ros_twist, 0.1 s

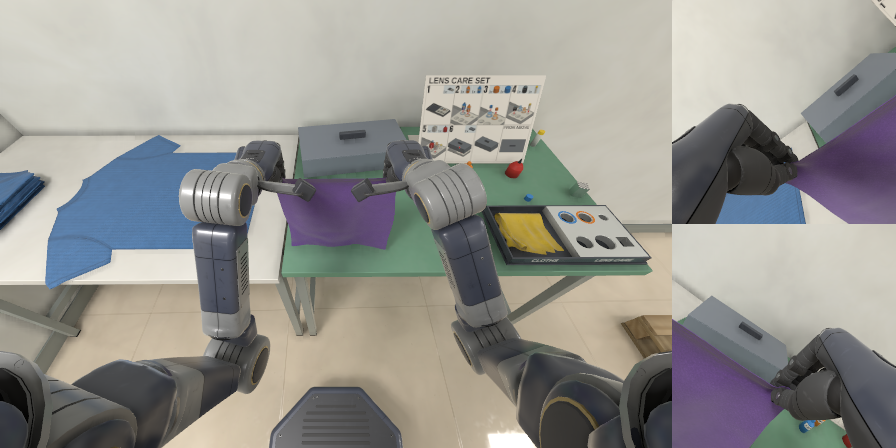R 530 -114 1125, 44 3 -90, 90 6 44, 0, tips 15 42 125, 21 52 126, 4 51 126, -12 47 122, -28 49 109. L 529 121 1126, 44 -2 -90, -90 5 -44, 0, tips 15 -43 125, 21 -53 126, 4 -50 126, -12 -47 121, -28 -49 110. Base. Head 0 52. Camera 109 0 1498, 62 0 -79, 0 -100 0

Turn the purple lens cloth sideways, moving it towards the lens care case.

right_twist: {linear: {x: 0.008, y: 0.004, z: 0.052}, angular: {x: 0.00, y: 0.00, z: 0.00}}
right_gripper: {position: 0.000}
right_thumb: {thumb_x: 0.000, thumb_y: 0.000, thumb_z: 0.000}
right_index: {index_x: 0.000, index_y: 0.000, index_z: 0.000}
right_middle: {middle_x: 0.000, middle_y: 0.000, middle_z: 0.000}
right_ring: {ring_x: 0.000, ring_y: 0.000, ring_z: 0.000}
right_little: {little_x: 0.000, little_y: 0.000, little_z: 0.000}
left_twist: {linear: {x: 0.007, y: -0.002, z: 0.053}, angular: {x: 0.01, y: 0.03, z: 0.00}}
left_gripper: {position: 0.000}
left_thumb: {thumb_x: 0.000, thumb_y: 0.000, thumb_z: 0.000}
left_index: {index_x: 0.000, index_y: 0.000, index_z: 0.000}
left_middle: {middle_x: 0.000, middle_y: 0.000, middle_z: 0.000}
left_ring: {ring_x: 0.000, ring_y: 0.000, ring_z: 0.000}
left_little: {little_x: 0.000, little_y: 0.000, little_z: 0.000}
cmd_vel: {linear: {x: 0.000, y: 0.000}, angular: {z: 0.00}}
head: {pan: 0.00, tilt: 0.00}
